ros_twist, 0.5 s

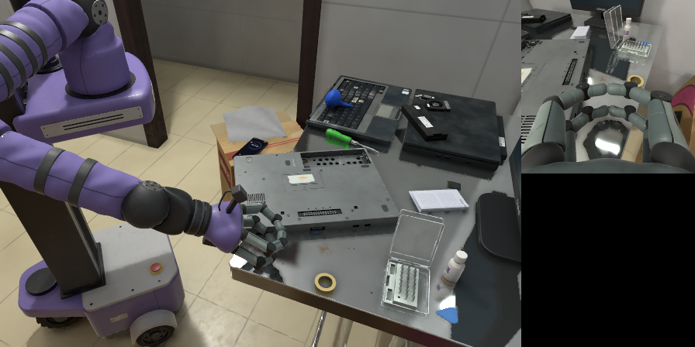R 297 -537 767, 85 -26 -46, -30 -96 0, 0, tips 18 -8 130, 18 6 130, -18 8 131, -18 -7 131. Camera 86 -945 1311, 30 71 -64, 92 -39 -1

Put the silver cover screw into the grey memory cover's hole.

twist: {linear: {x: 0.094, y: 0.119, z: 0.015}, angular: {x: -0.01, y: -0.05, z: 0.00}}
gripper: {position: 0.000}
thumb: {thumb_x: 0.000, thumb_y: 0.000, thumb_z: 0.000}
index: {index_x: 0.000, index_y: 0.000, index_z: 0.000}
middle: {middle_x: 0.000, middle_y: 0.000, middle_z: 0.000}
ring: {ring_x: 0.000, ring_y: 0.000, ring_z: 0.000}
